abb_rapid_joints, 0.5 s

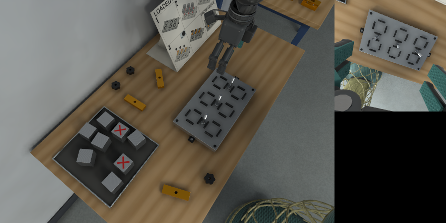R joints 152 26 28 103 -38 -66 34, 705 -203 332, 0 0 -100, 0 -100 0, 112. Torso joints 623. Base. Camera 606 289 855, 24 -40 -88, -84 -55 2
MoveAbsJ [152.4,26.2,27.9,103.4,-38.0,-66.1,33.9], vmax, fine, tool0;
g_MoveTo 111.9;
Set_torso [623.4];
Set_base [0.0,0.0,0.0];

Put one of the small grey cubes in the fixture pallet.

MoveAbsJ [152.7,26.2,27.8,103.7,-38.0,-66.1,34.0], vmax, fine, tool0;
Set_base [102.0,0.1,0.1];
